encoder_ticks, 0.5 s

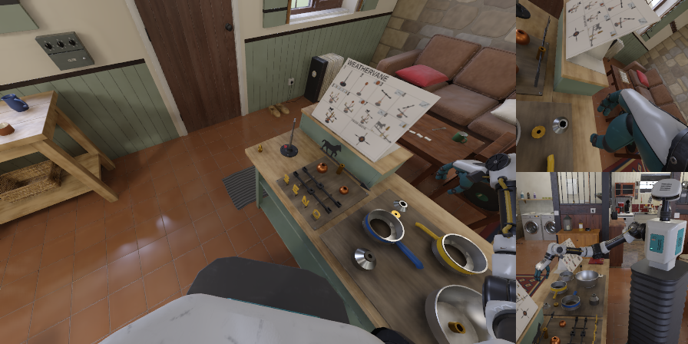R joints 28 50 74 52 -67 -21, 526 -583 221, 5 -11 -99, 100 9 4, 44, tips 14 17 125, 24 76 125, 7 77 125, -10 40 66, -21 39 59. Torso joints 397. Base. Camera 76 10 733, 61 11 -79, 17 -99 0
2371,2620,2885,2642,1283,1813,44,14,17,125,24,76,125,7,77,125,-10,40,66,-21,39,59,397,0,0,2048

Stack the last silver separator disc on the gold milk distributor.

2377,2614,2881,2635,1281,1811,44,15,17,125,24,76,125,7,77,125,-10,40,66,-21,39,59,397,5,4,2055
